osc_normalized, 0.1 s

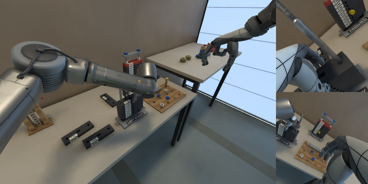R 536 -420 372, 0 0 -100, 91 42 0, 62, tips 12 12 134, 26 90 135, 7 90 136, -11 43 71. L 670 -76 142, -1 11 -99, -85 -53 -5, 42, tips 14 -22 134, 26 -80 136, 7 -81 136, -11 -47 60. Base. Head -11 36. Camera 142 -20 572, 79 -15 -59, -19 -98 0

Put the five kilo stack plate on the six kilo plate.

[0.000, 0.000, 0.000, 0.000, 0.000, 0.000, -0.18, 0.000, 0.000, 0.000, 0.000, 0.000, 0.000, 0.000, 0.000, 0.000, 0.000, 0.000, 0.000, -0.001, 0.000, 0.002, 0.000, 0.000, 0.000, 0.23, -0.003, 0.073, 0.016, 0.003, -0.041, 0.006, 0.000, -0.041, 0.009, 0.000, 0.000, 0.000, 0.000, 0.000, 0.000, 0.000, 0.000]
